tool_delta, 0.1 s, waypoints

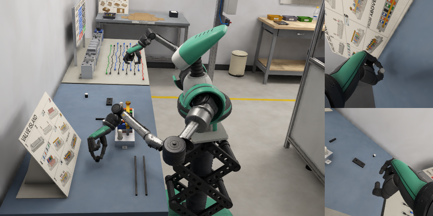R -144 673 1978, 0 100 -2, -100 0 -9, 16, tips 17 25 106, 17 68 108, 7 44 74, -10 40 66, -21 39 59. L -230 848 1218, 13 81 -57, 97 0 23, 4, tips 13 -32 124, 21 -58 126, 6 -44 68, -9 -40 60, -21 -40 54. Base. Camera 897, 3 44 90, 100 -7 0

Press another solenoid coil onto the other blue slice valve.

R500500500500500500501t500500500m500500500r500500499l500500500 L490500486500500500496t506480494i499520492m500500495r499499497l500499498 B500500500
